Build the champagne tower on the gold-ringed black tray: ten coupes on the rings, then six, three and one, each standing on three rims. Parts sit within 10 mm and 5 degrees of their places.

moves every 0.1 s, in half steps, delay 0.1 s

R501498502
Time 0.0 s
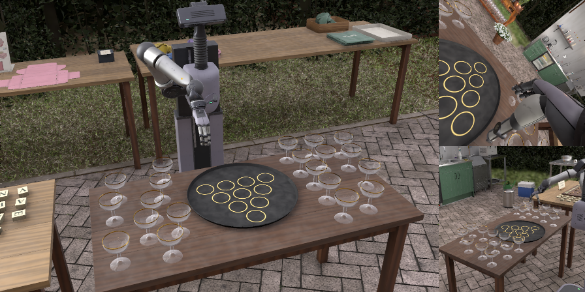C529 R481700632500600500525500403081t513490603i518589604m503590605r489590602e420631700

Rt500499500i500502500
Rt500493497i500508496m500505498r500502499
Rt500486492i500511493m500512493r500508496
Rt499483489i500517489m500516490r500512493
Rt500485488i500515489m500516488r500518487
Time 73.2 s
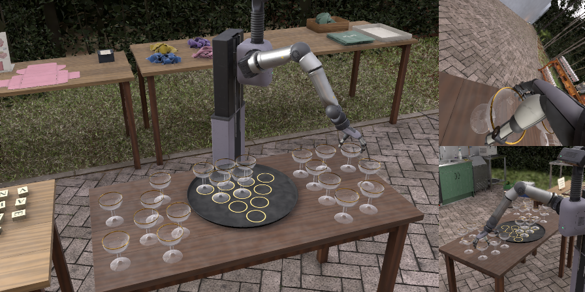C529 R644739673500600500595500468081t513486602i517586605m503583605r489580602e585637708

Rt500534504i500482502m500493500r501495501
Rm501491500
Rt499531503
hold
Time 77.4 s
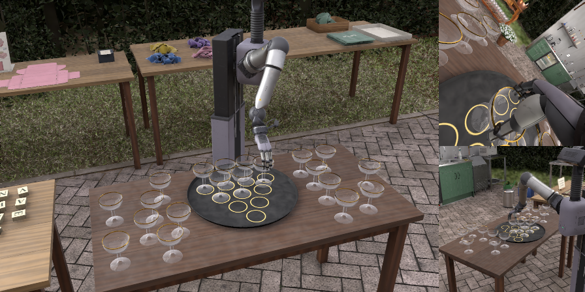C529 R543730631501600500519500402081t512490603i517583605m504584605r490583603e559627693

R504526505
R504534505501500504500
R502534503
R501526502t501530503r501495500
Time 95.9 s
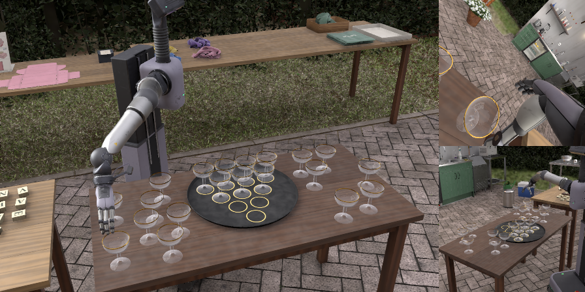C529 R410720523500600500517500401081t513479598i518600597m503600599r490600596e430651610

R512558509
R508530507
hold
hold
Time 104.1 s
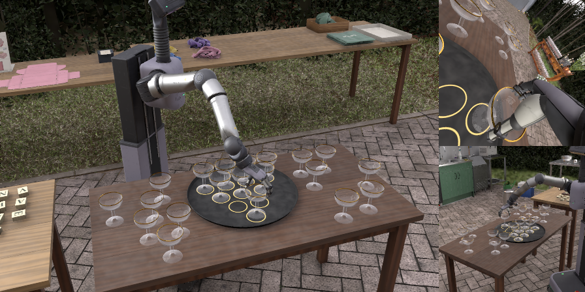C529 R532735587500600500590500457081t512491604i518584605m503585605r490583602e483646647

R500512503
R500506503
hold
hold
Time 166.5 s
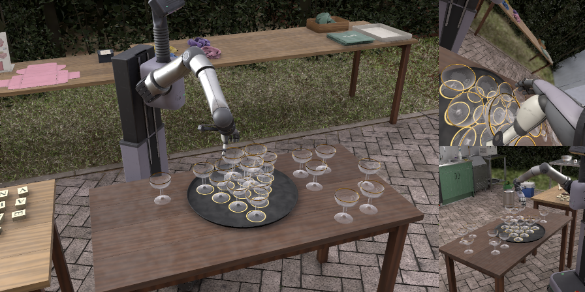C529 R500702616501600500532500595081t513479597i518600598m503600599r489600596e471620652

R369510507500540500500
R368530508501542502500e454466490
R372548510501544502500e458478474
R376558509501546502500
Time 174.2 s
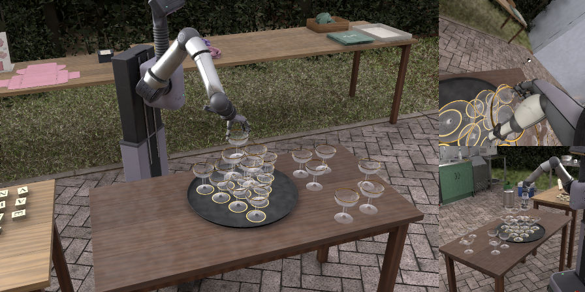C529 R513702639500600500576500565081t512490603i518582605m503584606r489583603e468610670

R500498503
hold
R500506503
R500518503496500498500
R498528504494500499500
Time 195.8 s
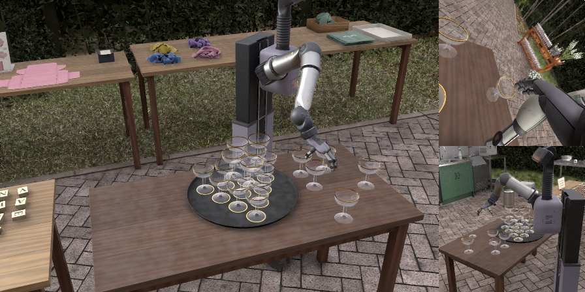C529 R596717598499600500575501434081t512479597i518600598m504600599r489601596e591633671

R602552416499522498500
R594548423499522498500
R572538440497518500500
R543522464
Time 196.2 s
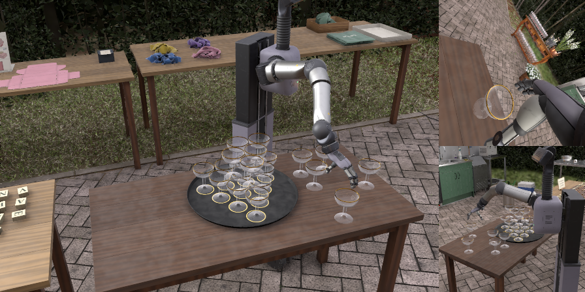C529 R611725586500600501568501426081t512479597i518600598m504600599r489601596e594646667

hold
hold
hold
hold
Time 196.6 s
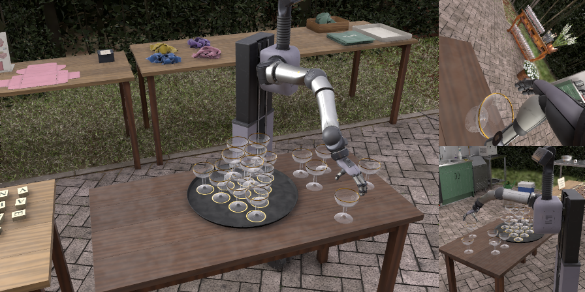C529 R617728581500600500564500423081t512479597i518600598m504600599r489601596e595653665

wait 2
R498498504
hold
R498498504
hold
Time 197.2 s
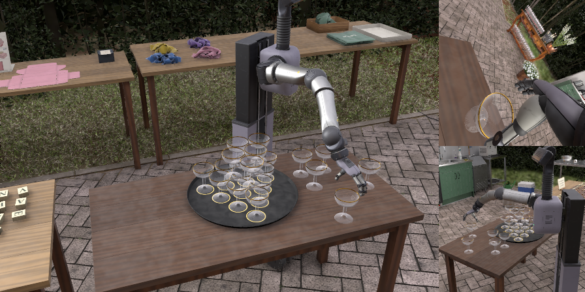C529 R616728582500600500564500423081t512479597i518600598m504600599r489601596e595653665

hold
R500508503
R500522503
R498538501
R498546501
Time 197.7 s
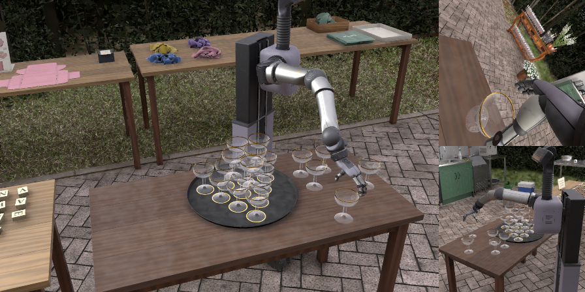C529 R616730582500600500564500423081t512479597i518600598m504600599r489601596e594655665

R498546501
R500538503
R500524503
R500510503500500500500
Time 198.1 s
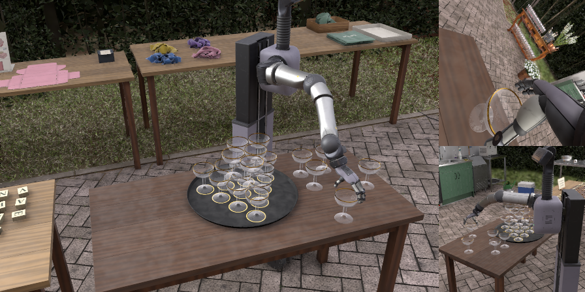C529 R616738582500600500564500423081t512479597i518600598m504600599r489601596e593660664

hold
hold
hold
Rt500502502i500495503m500496503r500495503
Rt500511506i500488507m500488506r500487506
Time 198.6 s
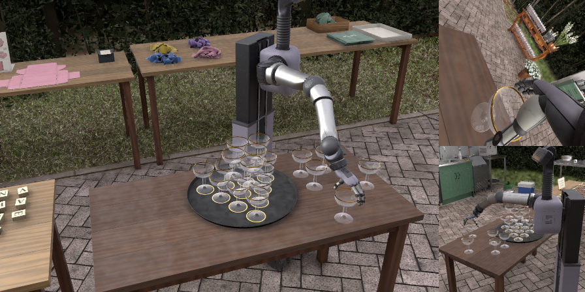C529 R616739582500600500564500423081t512479597i518599598m504600599r489601596e593660664

Ri500488507m500488506
Rt500510504i500487504m500488503r500488503
Rt500512503i500488502m500489501r500490501
Rt500501500i500503499m500487500r500487500
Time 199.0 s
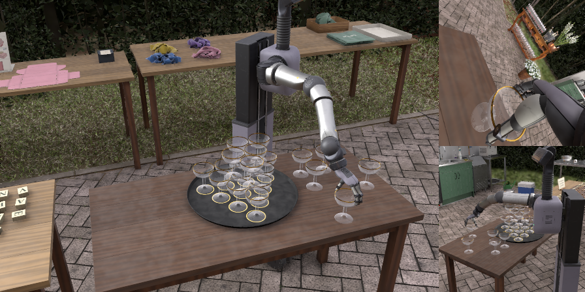C529 R616739582500600500564500423081t512488603i518586605m504587605r489586602e593660664

Rt500504501i500497501m500499500r500495500
Rt500516504i499490502m500497501r501498500
Rt500531505i499481503m500496501r501497501
Rt500534504i499484502m500493501
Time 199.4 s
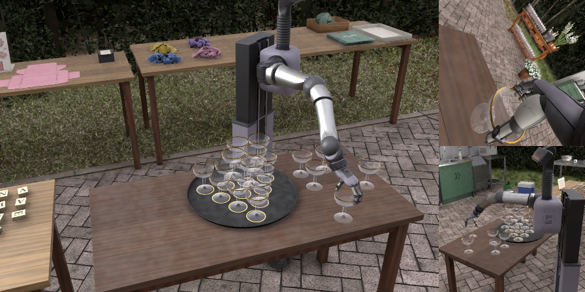C529 R616739582500600500564500423081t513489603i518583605m503584605r489582602e593660664

Rt499534503i499482501m500488500
Rt499534503i499480501r501495501
hold
Ri499482501m501488500
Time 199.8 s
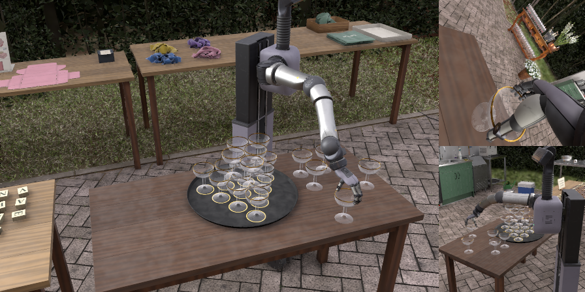C529 R616738582500600500564500423080t513490603i518582605m503584605r489583602e593660664

hold
hold
R500472503
R500442503
R501400502
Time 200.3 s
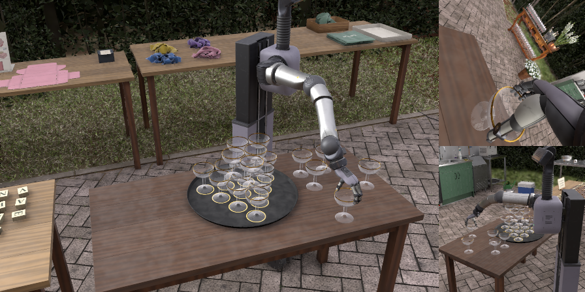C529 R616736582499600500564500423080t513490603i518581605m503584605r489583602e594658664

R500370503
R496358505
R489360509500502500500
R465380517500504500500
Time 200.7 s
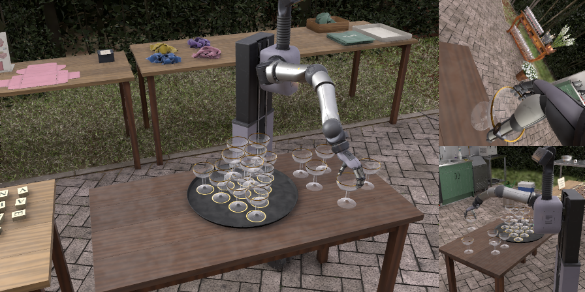C529 R616718582500600500564500423080t513490603i518581605m503584605r489583602e595649667

R439402526500508500500
R410422537500510500500
R388432545500514500500e476412534
R376436552500516500500t499534503i499483501m501488500r501496500
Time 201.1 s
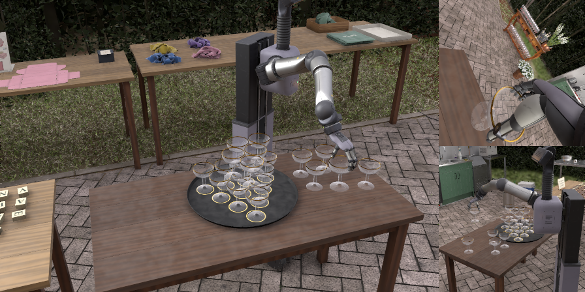C529 R604701586500600500560500420080t513490603i518581605m503584605r489583602e594632673

R373438555500518500500
R370440554500520500500
R370440554501520502500
R370440554501522502500
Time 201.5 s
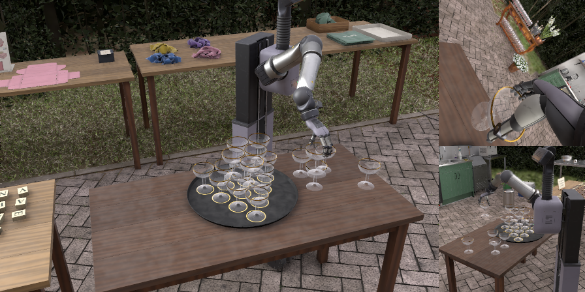C529 R583691595500600499551499414080t512490603i518581605m503584605r489583602e589620679

R370440554501522502500
R370440554500524500500
R370442554500526500500
R367452554500528500500
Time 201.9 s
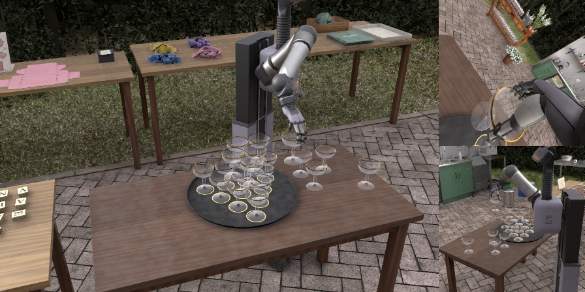C529 R561682603500600499539500408080t512490603i518581605m503584605r489583602e583612684

R366464555500530500500
R364478556501532502500e455474507
R361488556501532502500
R361494556501534502500
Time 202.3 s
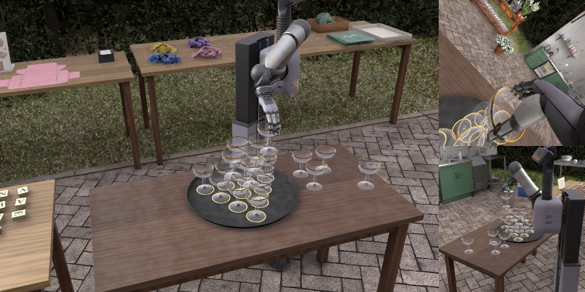C529 R539677611500600500522500403080t512490603i518581605m503584605r489583602e577608686

R360498557500534500500
R363498557500536500500
R363498557500536500500
R364500556501536502500e438494485
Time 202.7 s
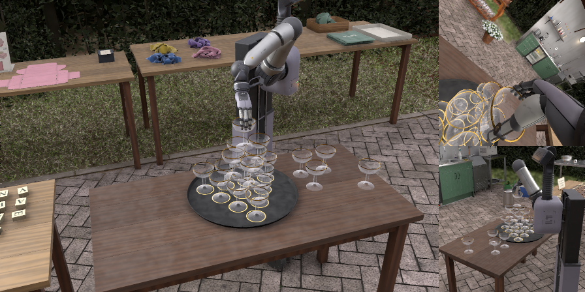C529 R516677620501600500503500400080t512490603i518581605m503584605r489583602e568606685

R370504554501534502500
R393518544501528502500e445506477
R418538535501522502500e459520463
R449572522t500533503m501488500r500495501e460526458
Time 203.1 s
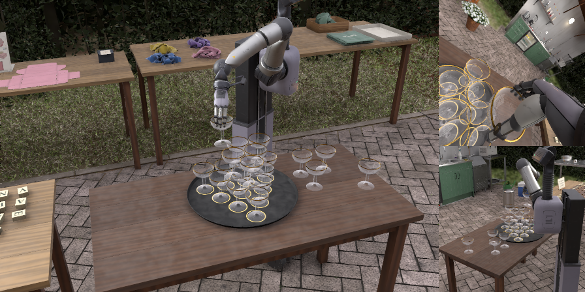C529 R499679627500600500487500401080t512490603i518581605m503584605r489583602e560605683

R471600515500508500500e456530456
R486612508e461540449
R492604506e468542452
R496570505500502503500
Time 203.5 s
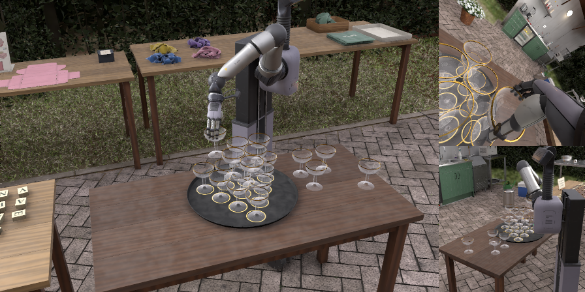C529 R493697629501600500483500401080t512490603i518581605m504584605r489583602e552612673

hold
hold
R502500503
hold
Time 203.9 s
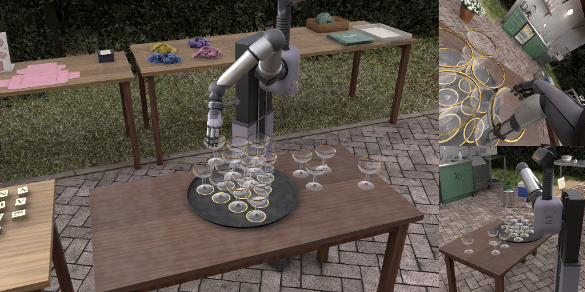C529 R493702630500600500482500402080t512490603i518581605m504584605r489583602e551614671

hold
hold
R503498500
R504498499
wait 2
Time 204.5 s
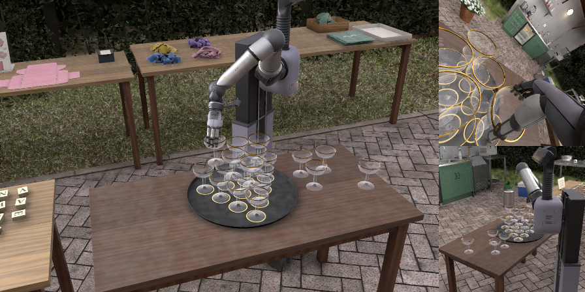C529 R493702630500600500482500402080t512490603i518581605m504584605r489583602e551614671

R503496500
hold
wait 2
R504512502502500503500
R504528502505500506500
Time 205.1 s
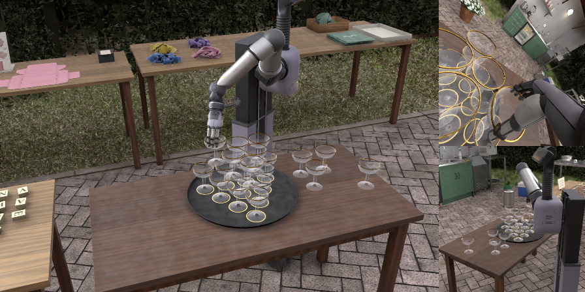C529 R493702629499600500482500402080t512490603i518581605m504584605r489583602e552614671

R504536502505500506500
R501534502
R501526502
R501518502
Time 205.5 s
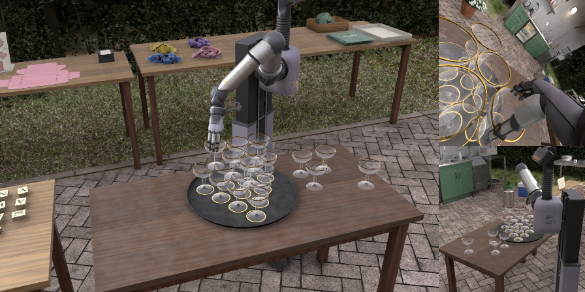C529 R493708629497600502482502402080t512490603i518581605m504584605r489583602e551616669

R502512503
hold
R501502502
R501500502
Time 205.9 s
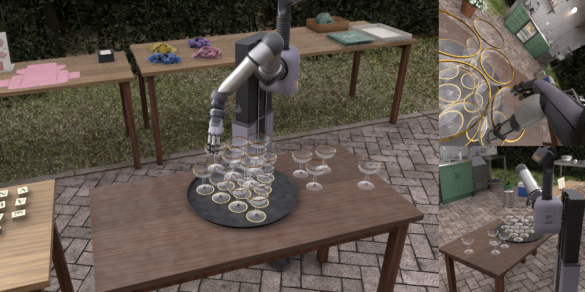C529 R493710630497600502482502402080t512490603i518581605m504584605r489583602e550617668

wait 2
Rt500516503i499491501m501494500r501498500
Rt501500500i500500501m500499500r500499500
Rt500499499i500501500m500502500r500502500
Rt500498498i500502500m500503500r500503500
Rt499496498i500503500m500504500r500505500
Rt500493497i500509498m500510497r500512497
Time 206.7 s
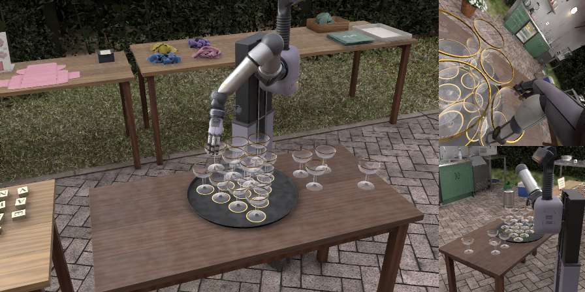C529 R493710630497600502482502402081t512486601i518585605m504587605r489586602e550617668

Rt498489494i499517492m500513494r500512495
Rt500493496i499516491r501510495
Rt499498498i500510493r501507496
Rt501501500i500505496
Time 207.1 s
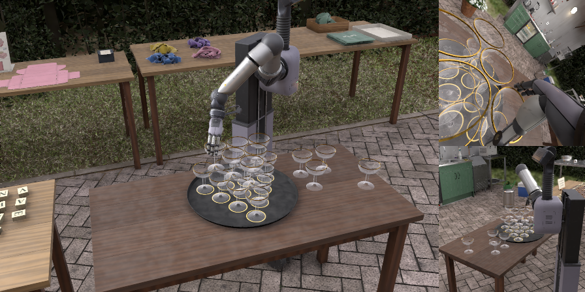C529 R493710630497600503482502402081t511477597i518600599m503599600r489598597e550617668

R506482501i500502498
R513454500499498498500i500502498
R534438499499494498500t501500500i500502498
R569444498498486497500i500503498
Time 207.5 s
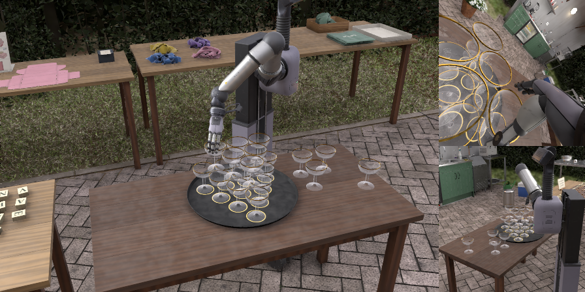C529 R495705629497600502483501401081t512479597i517599600m503600599r490601596e553615670

R604464494498478497500i500503497
R628482490498472497500i500503497
R640492488499468496500
R645496489499466496500
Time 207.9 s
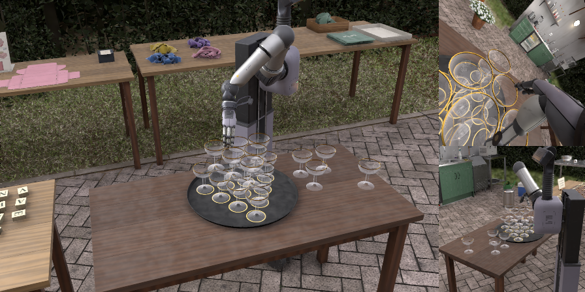C529 R513700628499600501497500400081t513479597i517599600m503600599r490601596e564611676

R647498491499464496500
R648498492499462498500
R648500495500462500500
R649500497500462500500
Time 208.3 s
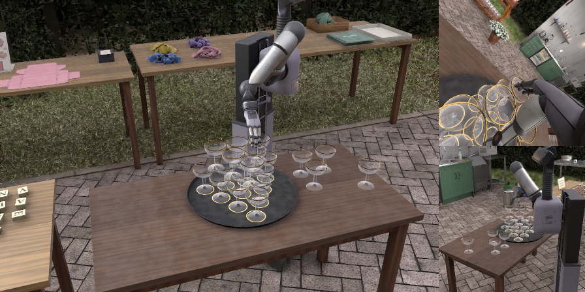C529 R537700626500600500517500402081t513479597i517599600m503600599r490601596e576609683

R648504500500462500500
R647510501499460498500
R646520504500460497500
R645528505500462497500
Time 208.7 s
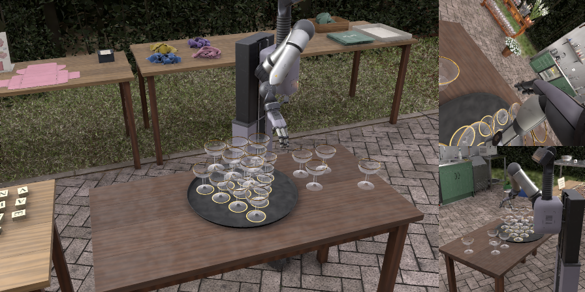C529 R561702625500600500539500408081t513479597i517599600m503600599r490601596e585610690

R643534509500464500500
R643538512500464500500
R642538514500464500500
R642540517499466498500
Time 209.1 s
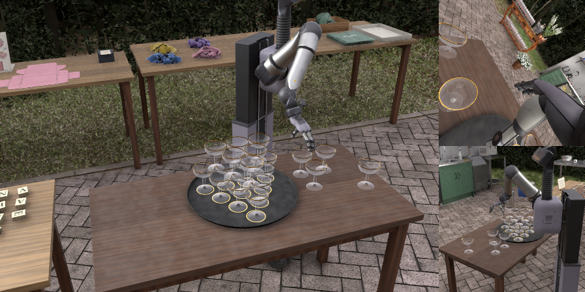C529 R584708627499600500557500418081t513479597i517599600m503600599r490601596e593614693

R640538518499466498500
R641540520499468498500e530524510
R641540523502470499500e521520501
R642540524502472499500e511514491
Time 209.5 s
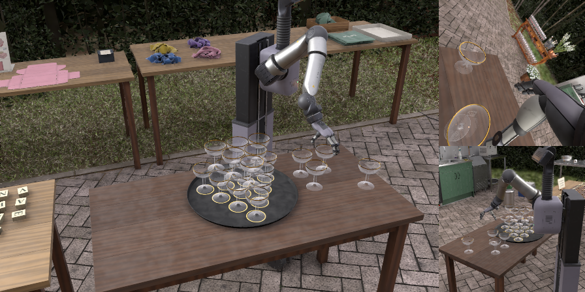C529 R604714629499600500569500428081t513479597i517599600m503600599r490601596e598618695

R641538526502472499500e510518487
R641538526499474498500e518526491
R639536527499476498500e529538495
R639538527499476498500e534544494
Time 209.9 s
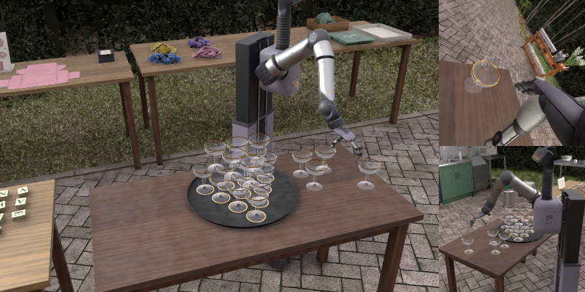C529 R627720632500600500579501439081t513479597i517599600m503600599r490601596e601621694

R633536526500478500500e522542483
R624534523500482500500e517542477
R596524517499488498500e514536482
R559512511
